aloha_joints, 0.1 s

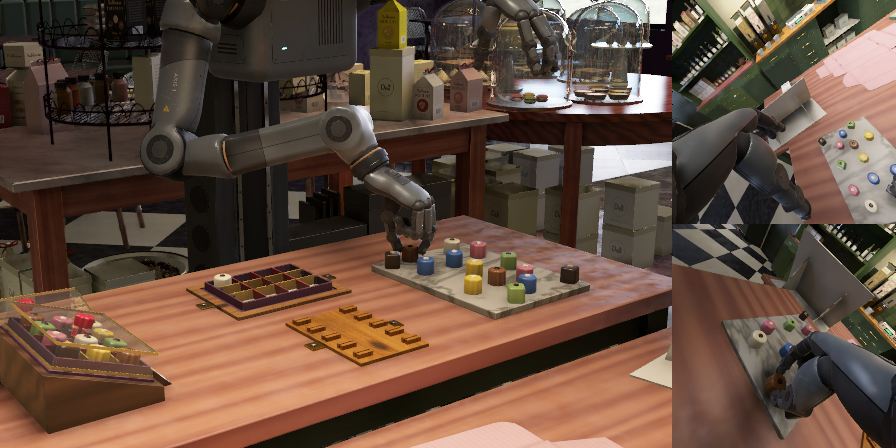R joints -1 22 -23 116 13 -68 11, 513 -164 38, 2 0 -100, 94 33 2, 11, tips 17 27 123, 25 65 125, 6 44 75, -13 40 66. L joints 90 41 -65 84 -117 82 -117, 605 -33 329, 0 0 -100, -100 0 0, 96, tips 17 13 122, 29 -106 123, 6 -107 125, -18 -107 121. Torso joints 752. Camera 1509 -1359 506, -67 69 -27, 72 70 -1
[1.577, 0.707, -1.137, 1.472, -2.035, 1.438, -2.050, 1.00, 0.017, 0.013, 0.122, 0.029, -0.106, 0.123, 0.006, -0.107, 0.125, -0.018, -0.107, 0.121, -0.018, 0.378, -0.397, 2.021, 0.231, -1.184, 0.188, 0.12, 0.017, 0.027, 0.123, 0.025, 0.065, 0.125, 0.006, 0.044, 0.075, -0.013, 0.040, 0.066, 0.752]

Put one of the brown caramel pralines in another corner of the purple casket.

[1.577, 0.707, -1.137, 1.472, -2.035, 1.438, -2.051, 1.00, 0.017, 0.013, 0.122, 0.029, -0.106, 0.123, 0.006, -0.107, 0.125, -0.018, -0.107, 0.121, -0.018, 0.377, -0.397, 2.020, 0.231, -1.184, 0.188, 0.00, 0.018, 0.032, 0.122, 0.025, 0.061, 0.123, 0.006, 0.044, 0.072, -0.013, 0.040, 0.063, 0.752]
